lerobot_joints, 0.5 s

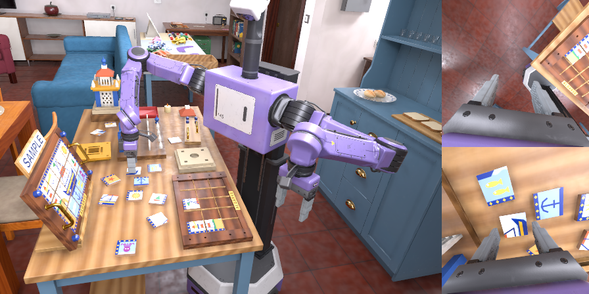R joints 120 59 42 121 -66 -76 111, 422 -258 40, 0 0 -100, 58 81 0, 67. L joints 122 104 74 128 -35 -136 -105, 339 420 192, 0 0 -100, -4 -100 0, 67. Torso joints 716. Base. Camera 979 725 733, -65 -59 -48, -70 71 6
{"right_j1.pos": 120.1, "right_j2.pos": 59.2, "right_j3.pos": 41.7, "right_j4.pos": 120.8, "right_j5.pos": -66.4, "right_j6.pos": -75.6, "right_j7.pos": 111.4, "right_grip.pos": 71, "left_j1.pos": 122.4, "left_j2.pos": 103.7, "left_j3.pos": 73.9, "left_j4.pos": 128.1, "left_j5.pos": -34.8, "left_j6.pos": -136.2, "left_j7.pos": -105.2, "left_grip.pos": 71, "t1.pos": 715.8, "forward.pos": 0.0, "left.pos": 0.0, "turn_left.pos": 0.0}

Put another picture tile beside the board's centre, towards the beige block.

{"right_j1.pos": 117.3, "right_j2.pos": 58.6, "right_j3.pos": 40.6, "right_j4.pos": 120.2, "right_j5.pos": -70.8, "right_j6.pos": -71.3, "right_j7.pos": 111.6, "right_grip.pos": 71, "left_j1.pos": 122.4, "left_j2.pos": 103.7, "left_j3.pos": 73.9, "left_j4.pos": 128.1, "left_j5.pos": -34.8, "left_j6.pos": -136.2, "left_j7.pos": -105.1, "left_grip.pos": 71, "t1.pos": 715.8, "forward.pos": -0.1, "left.pos": 0.0, "turn_left.pos": 0.0}
